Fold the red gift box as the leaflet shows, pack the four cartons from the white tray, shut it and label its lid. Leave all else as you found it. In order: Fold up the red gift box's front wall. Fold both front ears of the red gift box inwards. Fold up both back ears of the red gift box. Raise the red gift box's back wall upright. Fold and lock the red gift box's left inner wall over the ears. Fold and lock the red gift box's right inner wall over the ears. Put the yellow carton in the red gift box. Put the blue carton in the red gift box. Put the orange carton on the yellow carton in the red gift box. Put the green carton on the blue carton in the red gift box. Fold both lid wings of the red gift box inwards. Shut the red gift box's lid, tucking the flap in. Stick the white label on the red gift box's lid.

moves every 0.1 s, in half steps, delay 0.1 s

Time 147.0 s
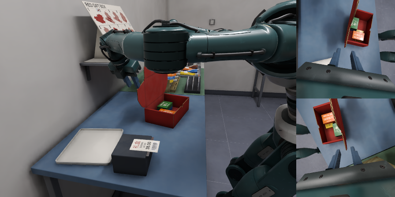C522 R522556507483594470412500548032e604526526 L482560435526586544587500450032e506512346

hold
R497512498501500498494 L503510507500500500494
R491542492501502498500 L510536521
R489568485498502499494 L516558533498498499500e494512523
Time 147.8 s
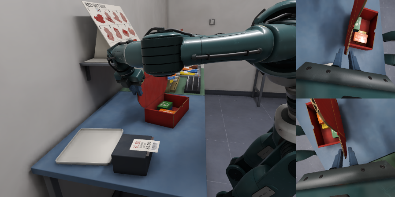C522 R519570503484594470413501549015e602532524 L486572442526586543587499451020e505515351

hold
R502500501500500500496 L500500500500500500495
L500500500
R500500500500500500497 L500500500500500500497
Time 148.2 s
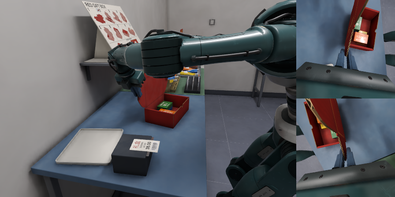C522 R519571503484594470413500549007e602533524 L486573443525586543587499451007e505516352

hold
hold
hold
R500500500500502500497 L500500500500500500497
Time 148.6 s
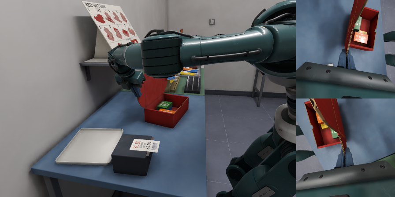C522 R519571503484594470413500549002e602533524 L486573443526586543587499451003e505516352

hold
R500500500500500500500
R500500500500500500504 L500500500500500500504
hold
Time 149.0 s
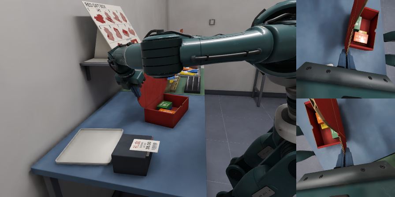C522 R519571503484594470413500549002e603533524 L486573443526586543587499451002e505516352

hold
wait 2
R501500498500524500500 L506498499501474503500
R502500497502550501500 L511498498501448503500
R501498491502568501500 L516498499501432503500
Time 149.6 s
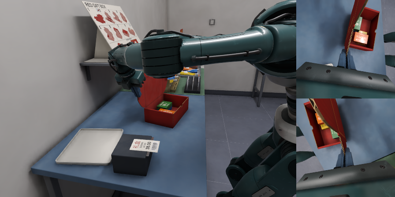C522 R519571503482594471416501554002e604533525 L486573443523586545590499457002e505515350

R500498490502574501500 L517498504502428501500
R497498486502574501500 L518498510502426501500e505476486
R497500483500572500500 L520500514500426500500e498478506
R496498481500574500500 L521500515501426498500e494502515
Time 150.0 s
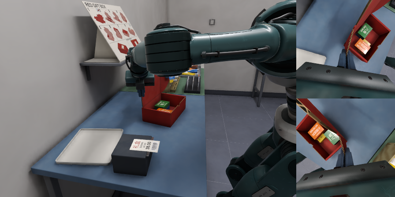C522 R519571501469594485453499588002e609535527 L490573443497586550600500506003e507512343

R497500476500576500500e492502494 L526500518501426498500e491528530
R498500472500578500500e477506484 L529500518502424501500e488530550
R499500470502578504500 L531502521503420502500e485518572
R500502468503578509500e480512484 L532504524507422507500e486518585
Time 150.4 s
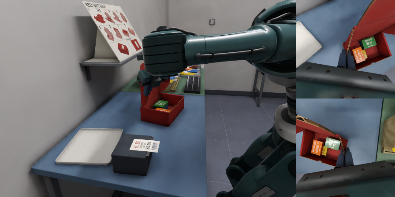C522 R519571497466594503506500600002e606536525 L495573446471586542582500557003e505514349

R501506470505570518500e480518476 L531508521513430513500e490524585
R506508473509556526500 L529512515518442520500
R517516475515532535500 L528522502521468529500
R524522480521510541500 L526530491525490539500
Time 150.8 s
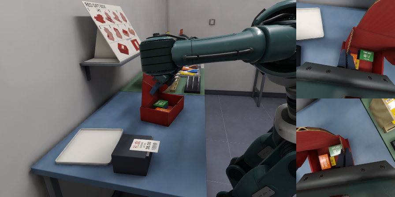C522 R520572491461589524554501584002e602540520 L501574450446579528544499590002e503519365

R528530483526500547500 L525538485526498547500
R528534483528498551500 L525542485528500551500e513564521
R526536486529496549500 L519544486527504550500e516560523
R521532490528494541500 L515540489521506544500e517554521
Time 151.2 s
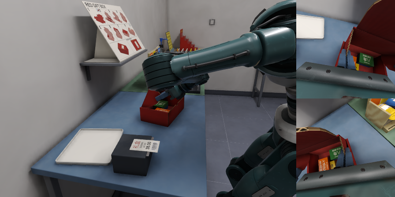C522 R526579487436566539557506582002e611550521 L506581447423552538541494591003e505531369

R512518493517494524500 L509526494511504527500
L504510498
hold
hold
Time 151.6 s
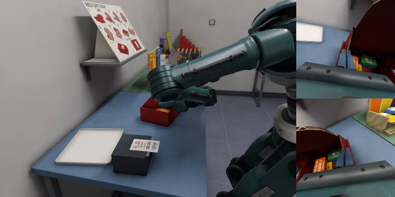C522 R529583486424547545553505585002e617555521 L508586446416531544544493589002e508538372

R498498499499500502516 L500502500
hold
hold
hold
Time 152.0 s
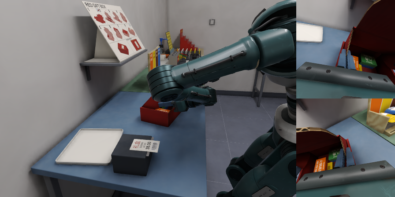C522 R528583486424547545553506584011e617555521 L508586446416531544544494589002e508538372

R504498501503498499500
R518492495504496498500
R531484490508492496500
R542478488512486493500
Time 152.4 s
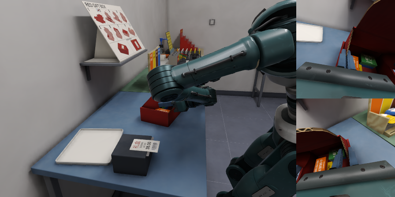C522 R530582485423547544552505585018e617554521 L508586446416531544545494589002e508538372

R547474496514482490540e524470529
R551470532512482489540e554450549
R550464565510480482540e582426561
R534442567513466470540e582396561
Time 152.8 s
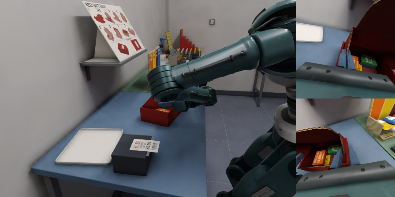C522 R539577486421548539541494591028e624548528 L508586446416531544545494589002e508538372

R513420545517452458540e555374550
R494408520517448454540
R481406504518446452540
R462416481517444451540
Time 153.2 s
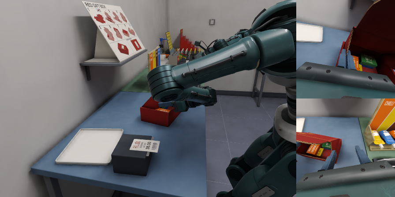C522 R544562496427564523509476597064e636525538 L508586446416531544545494589002e508538372

R444430462518442449532
R429458442519440448500
R422486430519440448500
R420506426521440449500
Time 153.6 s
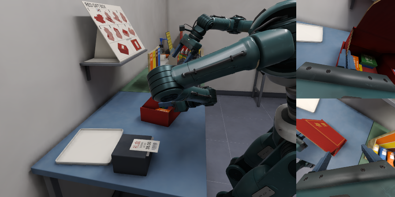C522 R533547490448585507460469586100e618508535 L508586446416531544545494589002e508538372

R419510428521442449500
R422514430518450456500
R427520433514460466500
R450530456509476480500
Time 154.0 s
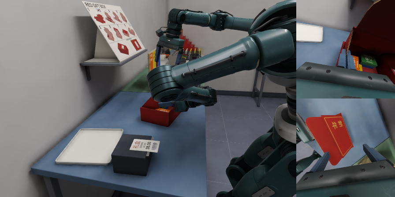C522 R516548474480598505420481558105e589503515 L508586446416531544545494589002e508538372

R477536480505490493500
R496528499
hold
hold
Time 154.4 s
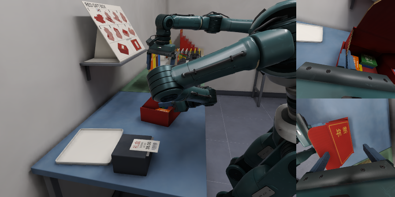C522 R510554468488599507413486547105e580505504 L508586446416531544545494589002e508538372

hold
R511514495
R522528489
R526534486498500499500e507508512
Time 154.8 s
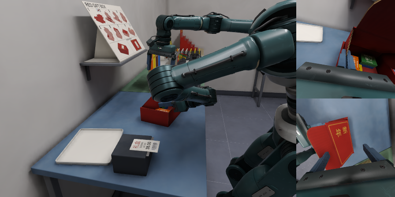C522 R510555468488599507413486548105e580506505 L508586446416531544545494589002e508538372

R525536488498500496500e504508508
R522540489497500493500e504520508
R520546489496498492500e499526502
R515552493494498491500
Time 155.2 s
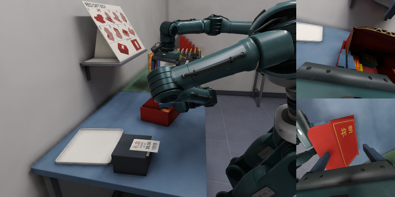C522 R515562465490599506413488548104e582508507 L509587446416531545545494589003e508538372

R511558495497500491500
R505556496497500493500
R504558498499498494500
R503550499
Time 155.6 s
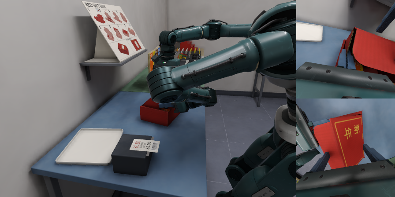C522 R517572464496600502413495548105e581514506 L509587446416532544545494589003e507539372

R503540499500500500491
R503528499502500504500
R499520502504500508500
hold
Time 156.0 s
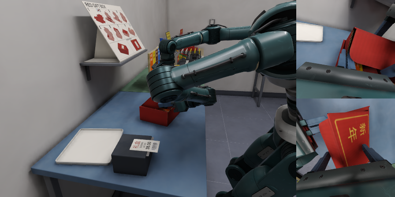C522 R518580464497600502412496548097e581519506 L508587446416532544544494589003e507538372

hold
hold
hold
hold
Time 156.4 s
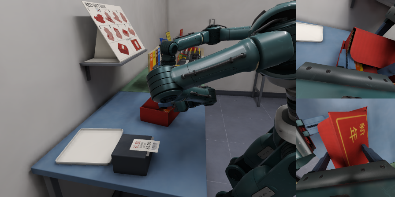C522 R517581464494600503412493548096e581519506 L508587446416532544544494590003e507538372

L502498501503502502516
hold
hold
hold
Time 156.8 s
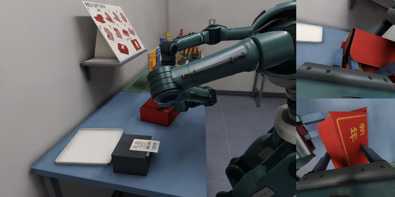C522 R517581464494600503412493548096e581519506 L508586446416531545545493589019e507539372

L512498489492502494500
L536492472480508484500
L537490457476510479500
L507498447482506480500e491464443
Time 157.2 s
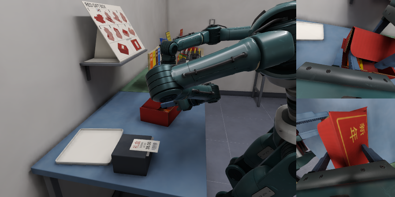C522 R517581464494600503412493548096e581519506 L513585442420541545548498588019e507537370

R501508503504500508493 L475506451491502482500e494460428
R501518506513498523500 L457506468497500479500e498456426
R502526508519498532487 L449504482501500477500
R502530504520498535500 L447502488501502477500
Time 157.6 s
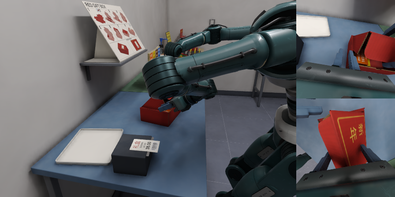C522 R517583465482598509414480546088e583519508 L508586434428554543549496587019e506529356

R504530501515500525490 L447504488501502477500
R502522501504500508500 L447504488501502477500
R508522498495500489492 L458502491502500482500
R509524497489500480500 L478500497501500491500
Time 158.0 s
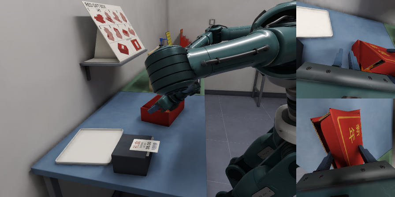C522 R517586465467593518418462543074e584519510 L497586431438565545549487586019e508522343

R512524496486500471500
R508518498488500475504
R503510502493500485500 L500500500
R501508503
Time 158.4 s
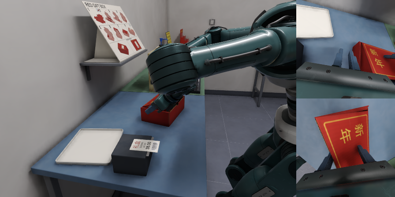C522 R519588464480597511414477545076e584521509 L496587431440566545548485586019e508521340

hold
R500500500500500500500
hold
hold
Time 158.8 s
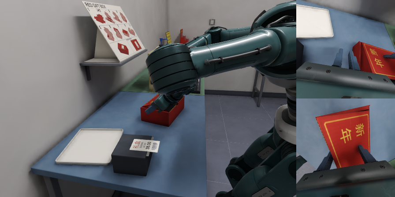C522 R519588464480597510414477545076e584521509 L496587431440566545548485586019e508521340

hold
hold
R501510503493500488500 L499502502
R503518502487500477506 L499504504
R507526500484502467500 L498504503498500499500
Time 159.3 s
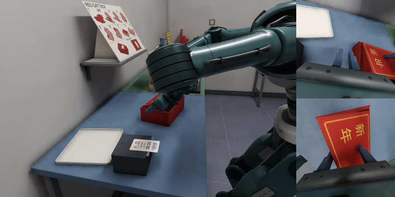C522 R519588464482598509413480546076e584522509 L496586431440566545548486586019e508521340

R509528497484502467500e485518473
R508524498487500477500 L499500502
R506520499
R506516499499500494500
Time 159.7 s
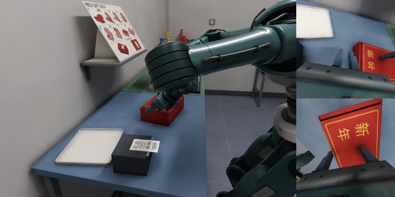C522 R520592464501600499412502547082e581525505 L495587432440566545548486586019e508520341

R506516499
hold
hold
R506496499 L524500473487510530510
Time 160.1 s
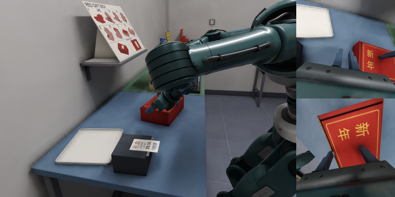C522 R520592464501600499412502547082e581525505 L496587432440566544548486586019e508520342

R503478502496500495460 L548500443471522560500
R492466519494500498460 L563496429463524572500e510554500
R480464540492500504460 L561492428460520572500e519572494
R474470552493500507460 L552496424455514573500e531584480
